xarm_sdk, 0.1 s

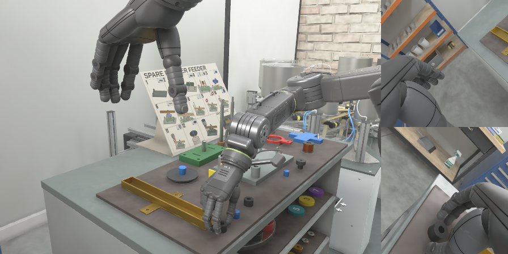R 355 226 25, 0 6 -100, -1 100 6, 32, tips 13 17 105, 20 62 105, 5 62 105, -9 34 56, -18 33 50. L 300 455 324, 0 0 -100, -100 0 0, 81, tips 13 10 103, 18 -89 104, 3 -90 105, -11 -90 102, -24 -88 86. Base. Camera 29 688 397, 64 -71 -29, -75 -67 0
right.set_servo_cartesian([355.2, 225.8, 24.6, 176.5, -0.1, -179.7])
right.set_gripper_position(338)
right.move_thumb(12.9, 17.1, 104.6)
right.move_index(19.6, 61.7, 105.2)
right.move_middle(5.4, 61.7, 105.3)
right.move_ring(-8.7, 33.8, 55.6)
right.move_little(-18.2, 33.0, 50.4)
left.set_servo_cartesian([299.8, 454.7, 323.9, 179.8, 0.1, -90.0])
left.set_gripper_position(850)
left.move_thumb(12.6, 10.4, 103.3)
left.move_index(17.7, -89.1, 104.2)
left.move_middle(3.3, -89.6, 105.2)
left.move_ring(-10.6, -90.1, 102.1)
left.move_little(-23.7, -87.9, 85.7)
base.move(0.0, 0.0, 0.0)

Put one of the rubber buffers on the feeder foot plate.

right.set_servo_cartesian([354.8, 225.9, 24.3, 176.5, -0.1, -179.7])
right.set_gripper_position(314)
right.move_thumb(12.8, 20.0, 104.6)
right.move_index(19.6, 59.2, 105.2)
right.move_middle(5.4, 58.8, 105.3)
right.move_ring(-8.8, 33.9, 55.4)
right.move_little(-18.0, 33.0, 50.5)
left.set_servo_cartesian([299.9, 454.6, 324.0, 179.8, 0.0, -90.0])
base.move(0.0, 0.3, 0.0)
